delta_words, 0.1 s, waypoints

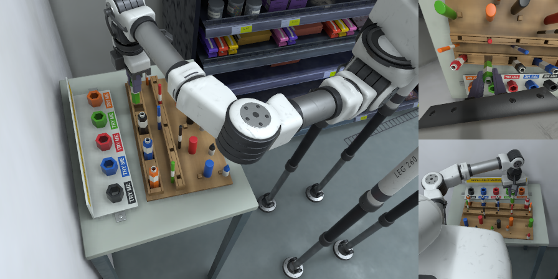R -122 656 608, 0 100 0, 52 -1 -86, 19. Base. Camera 776, 9 82 56, 99 -11 0

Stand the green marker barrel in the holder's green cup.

R left 26 up 35 near 14 cw 3 close 10 B500500500
